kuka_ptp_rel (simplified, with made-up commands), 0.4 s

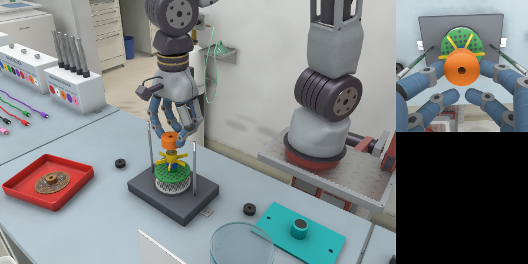R joints 25 7 117 0 56 64, 686 -182 161, 0 0 -100, 2 -100 0, 36, tips 19 -26 147, 18 26 147, -18 11 143, -18 -11 143. Torso joints 355. Base. Camera 1080 207 511, -65 -54 -53, -64 77 0

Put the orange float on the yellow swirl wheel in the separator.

PTP_REL {A1 0.00, A2 1.18, A3 1.47, A4 -0.01, A5 -2.65, A6 0.01}
GRIP(20.7)
SET_thumb({thumb_x 0.0, thumb_y -2.5, thumb_z 0.6})
SET_index({index_x 0.0, index_y 2.7, index_z 0.7})
SET_middle({middle_x 0.0, middle_y 0.4, middle_z -0.1})
